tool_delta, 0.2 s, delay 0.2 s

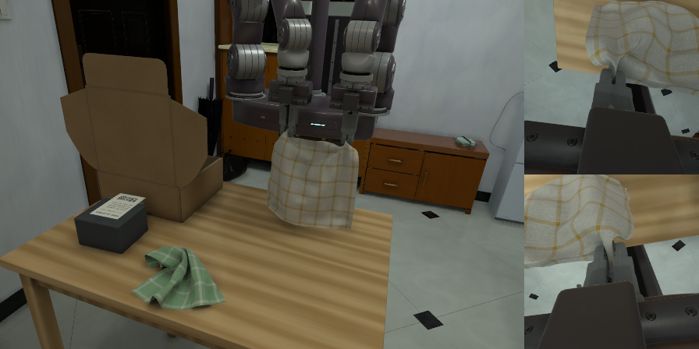R 74 253 848, 0 100 5, -94 -1 35, 10. L 212 251 794, 1 100 3, -93 0 37, 2. Base. Camera 510, 2 41 91, 100 -4 0

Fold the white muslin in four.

R491498524501497500496 L489498523500497500503 B500500500
